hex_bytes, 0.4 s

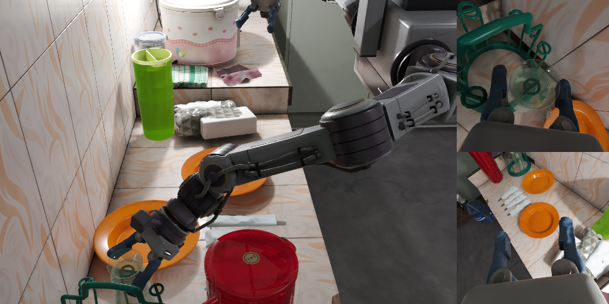R 66 353 1173, -38 55 -74, -90 -1 44, 72. L -174 572 542, -71 60 -36, -52 -11 85, 72. Base. Camera 1414, 0 53 85, 100 0 0

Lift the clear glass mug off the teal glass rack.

8008008008008008000008008008008008008008E3800800800
